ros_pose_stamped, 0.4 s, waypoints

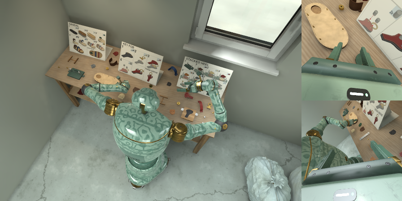R 411 -159 404, -2 85 -52, 88 -23 -41, 110. L 458 401 86, 57 51 -64, 66 -75 -1, 56. Base. Camera -377 -247 1589, 44 19 -88, 38 -93 -1
right_pose: {position: {x: 0.4113, y: -0.1588, z: 0.4038}, orientation: {x: -0.747, y: -0.453, z: -0.241, w: 0.423}}
right_gripper: {position: 0.1100}
left_pose: {position: {x: 0.4576, y: 0.4014, z: 0.0865}, orientation: {x: -0.848, y: -0.321, z: -0.394, w: 0.153}}
left_gripper: {position: 0.0556}
base: {forward: 0.0000, left: 0.0000, turn_left: 0.000}

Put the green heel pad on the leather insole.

right_pose: {position: {x: 0.4114, y: -0.1588, z: 0.4037}, orientation: {x: -0.747, y: -0.453, z: -0.241, w: 0.424}}
left_pose: {position: {x: 0.4541, y: 0.3328, z: 0.0696}, orientation: {x: -0.861, y: -0.227, z: -0.439, w: 0.117}}
base: {forward: 0.0001, left: -0.0002, turn_left: 0.000}
